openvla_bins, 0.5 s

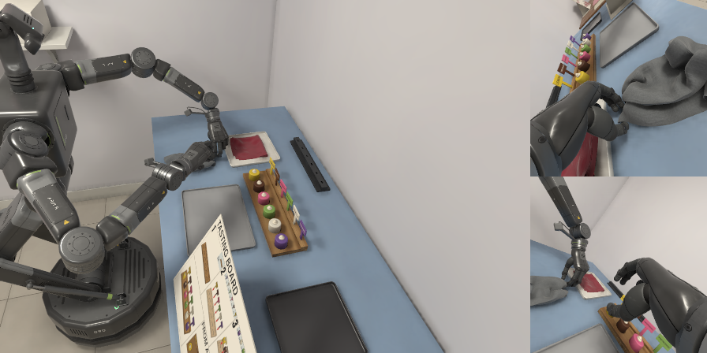R -217 -66 1224, 26 17 95, 39 -92 6, 46, tips 15 17 124, 24 77 125, 6 78 125, -10 40 66, -21 39 59. L -221 -108 1512, -6 78 63, -42 -59 69, 28, tips 15 -25 125, 24 -69 125, 7 -68 125, -10 -40 66, -21 -39 60. Base. Camera 1770, 7 -75 -66

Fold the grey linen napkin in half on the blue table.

128 128 128 128 128 128 121 128 128 128 128 128 128 128 128 128 128 128 128 128 128 128 127 133 133 128 128 128 75 128 128 128 128 128 128 128 128 128 128 128 128 128 128 128 128 128 128
